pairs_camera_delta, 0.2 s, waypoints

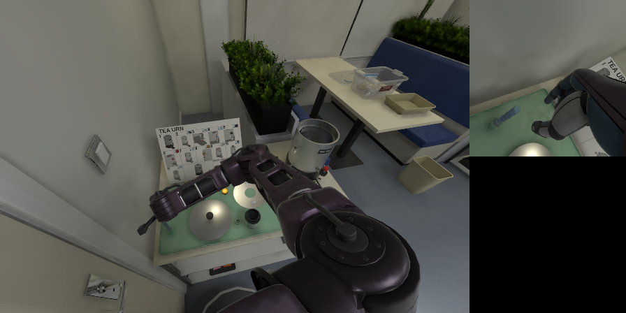R -260 194 639, -2 64 77, -66 -59 47, 19, tips 12 18 105, 12 61 105, 6 37 63, -8 34 56, -18 33 50. Base. Head -37 48. Camera 811, 0 -67 -74

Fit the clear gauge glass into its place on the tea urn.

position x=-12 y=+14 z=+10 rotation rx=-0.1 ry=-1.0 rz=-0.4 grip=-1 thumb thumb_x=+0 thumb_y=+0 thumb_z=+0 index index_x=+0 index_y=+0 index_z=+0 middle middle_x=-1 middle_y=+0 middle_z=+0 ring ring_x=+0 ring_y=+0 ring_z=+0 little little_x=+0 little_y=+0 little_z=+0 | base forward=+0 left=+0 turn_left=+0.0 | head pan=+0.1 tilt=+0.0
